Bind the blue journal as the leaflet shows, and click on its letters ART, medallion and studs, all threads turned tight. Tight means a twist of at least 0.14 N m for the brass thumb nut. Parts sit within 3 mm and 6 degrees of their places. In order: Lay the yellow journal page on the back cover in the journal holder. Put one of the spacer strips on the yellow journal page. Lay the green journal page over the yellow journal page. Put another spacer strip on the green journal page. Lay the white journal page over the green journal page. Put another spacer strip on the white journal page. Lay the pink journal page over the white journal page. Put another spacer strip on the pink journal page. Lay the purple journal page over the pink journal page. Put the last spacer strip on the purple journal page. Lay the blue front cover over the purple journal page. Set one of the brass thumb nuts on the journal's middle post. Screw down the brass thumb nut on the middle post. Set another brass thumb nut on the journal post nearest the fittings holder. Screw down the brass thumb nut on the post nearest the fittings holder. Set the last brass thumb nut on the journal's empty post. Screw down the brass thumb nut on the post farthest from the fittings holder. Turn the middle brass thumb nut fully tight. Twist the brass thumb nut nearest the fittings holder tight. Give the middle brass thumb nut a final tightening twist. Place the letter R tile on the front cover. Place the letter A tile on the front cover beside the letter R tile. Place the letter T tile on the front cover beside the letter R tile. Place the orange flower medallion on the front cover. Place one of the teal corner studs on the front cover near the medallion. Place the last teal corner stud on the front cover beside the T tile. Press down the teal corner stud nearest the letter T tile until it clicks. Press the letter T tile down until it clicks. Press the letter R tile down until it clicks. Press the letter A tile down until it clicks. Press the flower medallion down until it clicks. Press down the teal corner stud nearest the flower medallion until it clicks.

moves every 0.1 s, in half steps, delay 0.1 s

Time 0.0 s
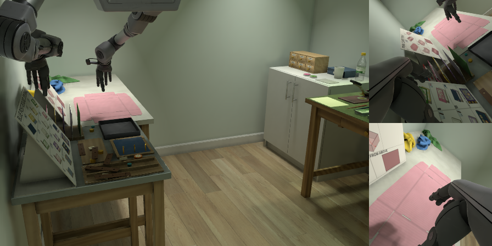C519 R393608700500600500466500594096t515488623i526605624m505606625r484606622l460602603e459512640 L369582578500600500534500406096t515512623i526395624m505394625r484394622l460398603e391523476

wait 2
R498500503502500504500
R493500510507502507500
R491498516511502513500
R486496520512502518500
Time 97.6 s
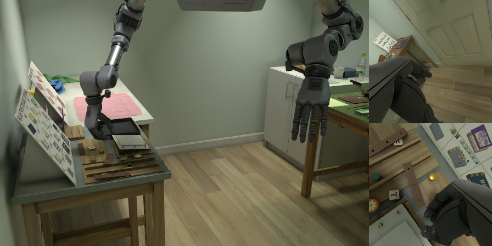C519 R425628583552578535444562445014t515532625i522561625m505561625r489540566l473538559e443520634 L579582473500600500542500591096t515512623i526395624m505394625r484394622l460398603e636523561

Rt500496501i500507502m500497498
Rt500482502i502521503m500486486
Rt500467501i503534501m500480467
Rt500463498i503534498m500487458
Rt500473496i502522496m500496469
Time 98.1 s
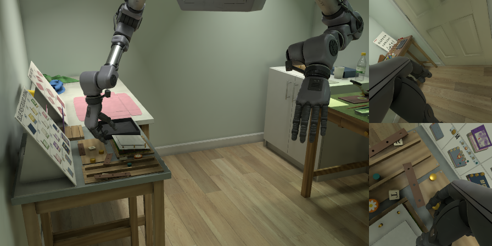C519 R425628583552578535444562445052t514501626i525595627m505541591r489540566l473538559e443520634 L579582473500600500542500591096t515512623i526395624m505394625r484394622l460398603e635523561

Rt501486497m500501485
hold
Rm500501497
hold
hold
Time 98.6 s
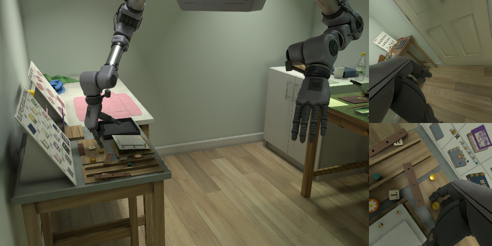C519 R425628583552578535444562445071t515488623i526605624m505543575r489540566l473538559e443520634 L579582473500600500542500591096t515512623i526395624m505394625r484394622l460398603e635523561

hold
R503502485495492504500t499508501i499493501
R508504469490482507500t500511501i499489501
R515506454486476510500t500513501i499488501
R515506447485472511500t500511497i499490497
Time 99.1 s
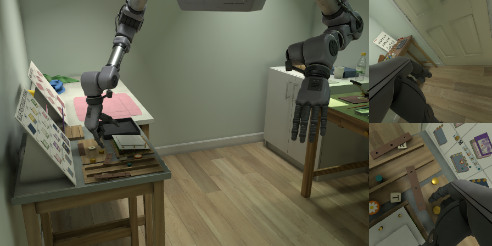C519 R426629577544583535448555435055t515499624i525594626m505543575r489540566l473538559e448524633 L579582473500600500542500591096t515512623i526395624m505394625r484394622l460398603e635523561

R518506444485470511500t500511492i499490492
R517508441484470513500t500511488i499490488
R517508446484470513500t500510487i499491487
R517508446484470513500t500510492i499491492
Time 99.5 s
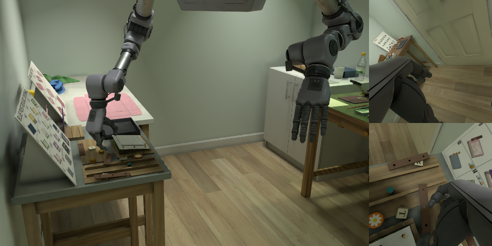C519 R430631565528590533460542419032t515514612i524579613m505543575r489540566l473538559e458533629 L579582473500600500542500591096t515512623i526395624m505394625r484394622l460398603e635523561

R515508444484470513500t500507497i500495498
R517508446484470513500t500503499i500496499m500500499r500500499
R517508446483470510500t500502499i500499499m500501500r500499500
R517508446483470510500t500502499i500499499r500500501
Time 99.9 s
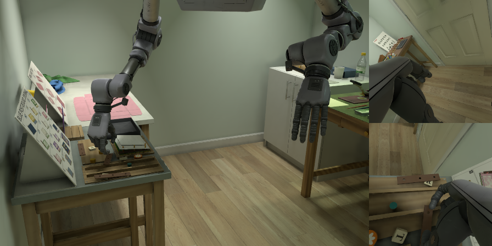C519 R432633554514595527475530408023t515520609i523573610m505543574r489540566l473538559e467540623 L579582473500600500542500591096t515512623i526395624m505394625r484394622l460398603e635523561

R515508444484470513500t500506498i499494498m500500499r500500499l500500499
R517508446484470513500t500499500i500499500m500499500r500501500l500500501
R517508446484468513500t500500501i500499500l500500501
R515508444482468512500t501506499i500495499m500500498r500500499l500500499
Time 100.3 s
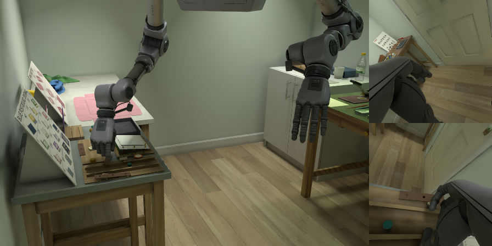C519 R435635542500599517495517402019t516523608i523570609m505543574r489540566l473538559e473545616 L579582473500600500542500591096t515512623i526395624m505394625r484394622l460398603e635523561

R517508446482470512500t500500501i500500501m500501500r500499500l500499500
R514510449485472511500t500504499i500495499m500500499r500500499l500500499
R511516464489478509500t499497501i500503501m500500501r500500501l500500501
R506522477492486504500m500500501
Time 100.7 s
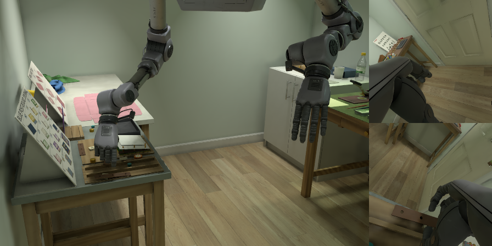C519 R438637530489599504516506401015t516526608i523567609m505543573r489540565l473537559e476549610 L579582473500600500542500591096t515512623i526395624m505394625r484394622l460398603e635523561

R503520490496494502500
R500512497
Rt500499500
R499502502
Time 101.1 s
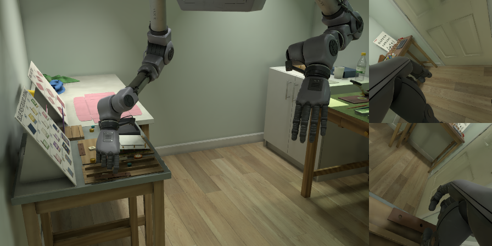C519 R438640528488599501520503402019t515523609i523570609m505544574r489540566l473538560e476550608 L579582473500600500542500591096t515512623i526395624m505394625r484394622l460398603e635523561

hold
hold
R500504500
R499510502
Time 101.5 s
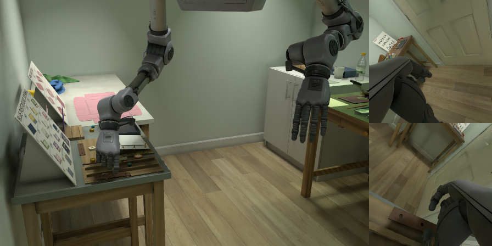C519 R438641528488599501520503402019t515523609i523570609m505544574r489540566l473538560e476550608 L579582473500600500542500591096t515512623i526395624m505394625r484394622l460398603e635523561

R499516502503500500500
R496518502
R497518500
R499514502
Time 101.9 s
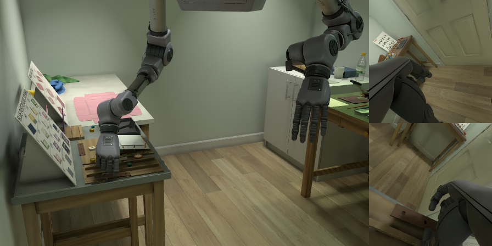C519 R438645528488599502520504402019t515523609i523570609m505544574r489540566l473538560e475551606 L579582473500600500542500591096t515512623i526395624m505394625r484394622l460398603e635523561

R500510500
R500508500
hold
hold
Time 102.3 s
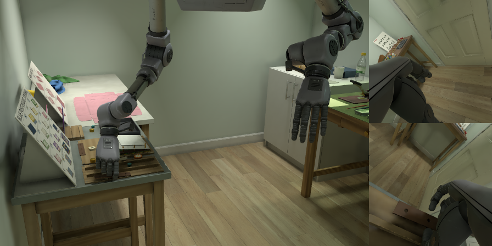C519 R438646528488599502520504402019t515523609i523570609m505544574r489540566l473538560e475552605 L579582473500600500542500591096t515512623i526395624m505394625r484394622l460398603e635523561

R499500502t500502500i500499500
Rt500505500i499495500
hold
Ri499495500
Ri499495500
